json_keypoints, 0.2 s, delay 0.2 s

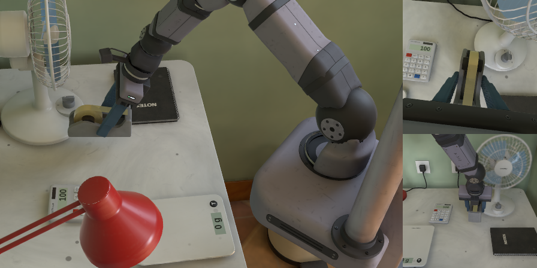R 597 48 88, 33 28 -90, 64 -77 -1, 58. Camera -145 872 1186, 35 -61 -71, -82 -57 8
{"arm": {"points": [557.1, 14.1, 196.3, 572.4, 77.8, 88.5, 621.8, 17.8, 88.1]}}

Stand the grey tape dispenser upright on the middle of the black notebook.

{"arm": {"points": [545.1, -75.7, 198.9, 573.0, -20.0, 90.9, 607.4, -78.2, 91.0]}}
